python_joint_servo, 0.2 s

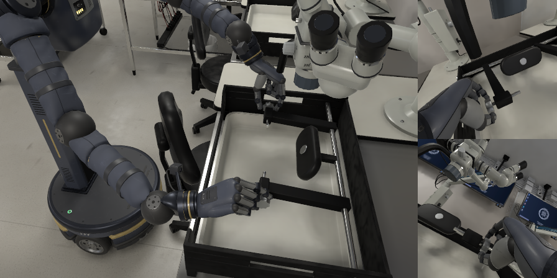R joints 31 25 22 48 117 -43 -101, 712 -482 121, 87 19 -46, 47 0 88, 19, tips 15 24 124, 15 70 126, 7 45 63, -10 42 56, -22 42 51. L joints 76 -8 -82 40 52 -48 63, 715 -135 125, 1 -34 -94, -100 0 -1, 19, tips 15 -24 124, 15 -71 126, 6 -45 63, -10 -42 56, -22 -42 51. Torso joints 688. Camera 675 -926 698, -13 73 -67, 99 17 0
right.servo_j([0.533, 0.428, 0.378, 0.837, 2.042, -0.749, -1.770])
right.gripper.move(0.019)
right.move_thumb(0.015, 0.024, 0.124)
right.move_index(0.015, 0.070, 0.126)
right.move_middle(0.007, 0.045, 0.063)
right.move_ring(-0.010, 0.042, 0.056)
right.move_little(-0.022, 0.042, 0.051)
left.servo_j([1.323, -0.140, -1.426, 0.693, 0.909, -0.839, 1.099])
left.gripper.move(0.019)
left.move_thumb(0.015, -0.024, 0.124)
left.move_index(0.015, -0.071, 0.126)
left.move_middle(0.006, -0.045, 0.063)
left.move_ring(-0.010, -0.042, 0.056)
left.move_little(-0.022, -0.042, 0.051)
torso.move(0.688)

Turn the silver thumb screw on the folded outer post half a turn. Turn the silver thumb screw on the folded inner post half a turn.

right.servo_j([0.491, 0.473, 0.310, 0.927, 1.985, -0.680, -1.613])
right.gripper.move(0.024)
right.move_thumb(0.015, 0.018, 0.124)
right.move_index(0.015, 0.076, 0.126)
right.move_middle(0.007, 0.044, 0.065)
right.move_ring(-0.011, 0.042, 0.057)
right.move_little(-0.021, 0.042, 0.052)
left.servo_j([1.332, -0.121, -1.421, 0.728, 0.909, -0.860, 1.108])
left.gripper.move(0.024)
left.move_thumb(0.015, -0.018, 0.124)
left.move_index(0.015, -0.075, 0.126)
left.move_middle(0.006, -0.044, 0.064)
left.move_ring(-0.010, -0.042, 0.057)
